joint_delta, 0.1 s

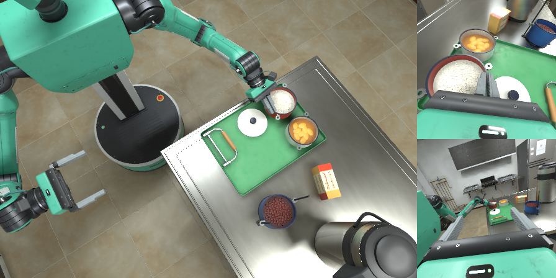R joints 40 35 -14 116 -64 68 -30, 504 -114 342, -1 100 -7, 100 1 -8, 110. L joints -10 33 27 123 -147 68 8, 523 527 64, 80 14 -59, 18 -98 1, 5. Torso joints 675. Base. Camera 770 101 1085, -25 14 -96, 49 87 0

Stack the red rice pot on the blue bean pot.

R499500501501500500500500 L521526511522515544517495 B500500500
